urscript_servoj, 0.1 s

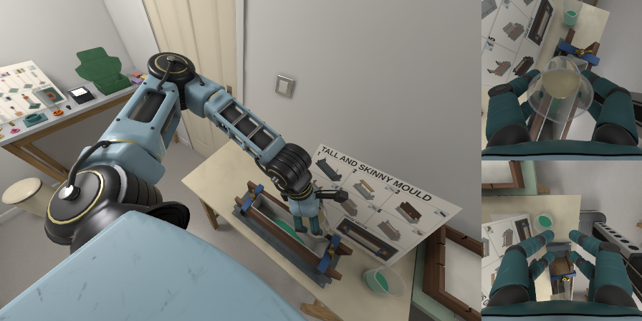R joints 74 91 -67 130 94 -95 -140, 347 -341 1176, 0 0 -100, -100 1 0, 20, tips 19 -18 131, 19 18 131, -19 18 131, -19 -18 131. L joints 102 40 -111 132 -107 47 -61, 358 -8 1129, 18 -47 -87, -94 -34 -1, 55, tips 19 34 131, 19 -37 131, -19 -38 131, -19 34 131. Torso joints 878. Base. Head 39 51. Camera 112 46 1573, 49 40 -78, 63 -78 0
servoj([1.2862, 1.5924, -1.1743, 2.2764, 1.6475, -1.6511, -2.4463]) # right
rq_move(210) # right
set_thumb([0.019, -0.018, 0.131]) # right
set_index([0.019, 0.018, 0.131]) # right
set_middle([-0.019, 0.018, 0.131]) # right
set_ring([-0.019, -0.018, 0.131]) # right
servoj([1.7799, 0.6901, -1.9293, 2.3117, -1.8655, 0.8229, -1.0698]) # left
rq_move(129) # left
set_thumb([0.019, 0.034, 0.131]) # left
set_index([0.019, -0.037, 0.131]) # left
set_middle([-0.019, -0.038, 0.131]) # left
set_ring([-0.019, 0.034, 0.131]) # left
set_torso([0.878])
set_base([0.000, 0.000, 0.0000])
set_head([0.6823, 0.8888])

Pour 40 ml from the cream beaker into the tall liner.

servoj([1.2846, 1.5923, -1.1759, 2.2768, 1.6446, -1.6494, -2.4463]) # right
set_middle([-0.019, 0.019, 0.131]) # right
servoj([1.7224, 0.8018, -1.9621, 2.3756, -2.0511, 0.6889, -1.0267]) # left
rq_move(162) # left
set_thumb([0.019, 0.025, 0.129]) # left
set_index([0.019, -0.020, 0.128]) # left
set_middle([-0.019, -0.020, 0.128]) # left
set_ring([-0.019, 0.018, 0.128]) # left
set_base([0.000, 0.000, 0.0003])
